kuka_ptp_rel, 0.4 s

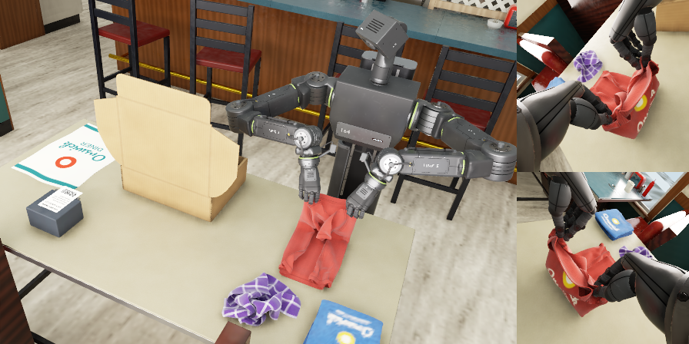R joints 74 42 -72 119 68 -79 54, 451 -62 161, -26 7 -96, 89 41 -21, 0, tips 13 32 105, 18 44 106, 2 44 105, -10 39 103, -23 40 92. L joints 100 42 -103 120 77 -60 62, 451 59 162, -25 -7 -96, -89 41 20, 0, tips 13 -33 105, 18 -43 106, 4 -41 105, -10 -38 102, -23 -40 91. Torso joints 694. Base. Camera 1571 153 1031, -77 -28 -58, -40 91 9

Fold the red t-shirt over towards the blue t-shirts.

R: PTP_REL {A1 0.00, A2 -0.35, A3 0.28, A4 -0.59, A5 0.32, A6 -0.48, A7 -0.38}
L: PTP_REL {A1 0.05, A2 -0.18, A3 -0.06, A4 -0.54, A5 0.54, A6 0.07, A7 -0.47}
SET_torso({t1 -1.0})
